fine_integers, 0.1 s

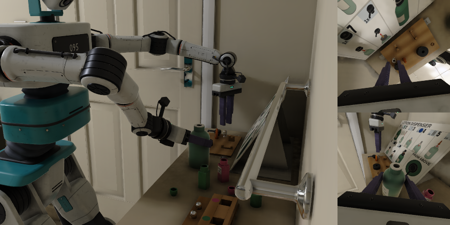R 501 170 93, 55 72 -42, 79 -61 0, 73. L 563 458 75, 0 0 -100, -61 -80 0, 26. Base. Camera 674 -901 503, -25 93 -28, 97 25 -1
50051,17041,9299,-20712,-10256,-13215,7341,56266,45793,7537,29768,-10028,-25,2627,0,0,0

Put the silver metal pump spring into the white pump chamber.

50068,17053,9160,-20735,-10248,-13180,6325,56264,45720,7121,29760,-10048,-29,2627,4,2,1
